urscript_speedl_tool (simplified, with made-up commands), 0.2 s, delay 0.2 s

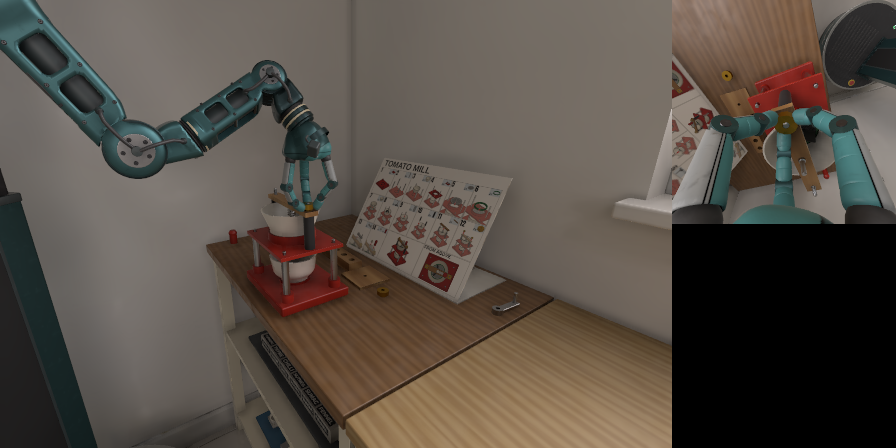R -59 187 694, 1 100 0, -96 0 29, 19, tips 0 -16 150, 18 10 151, -15 8 150. Base. Camera 420, 0 32 95, 100 1 0

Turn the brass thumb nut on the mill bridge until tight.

speedl(in_tool([0.000, 0.000, 0.000, 0.00, 0.00, 0.00]), a=5)
rq_move(215)
set_thumb([0.000, 0.000, 0.000])
set_index([0.000, 0.000, 0.000])
set_middle([0.000, 0.000, 0.000])
set_base([0.000, 0.000, 0.00])
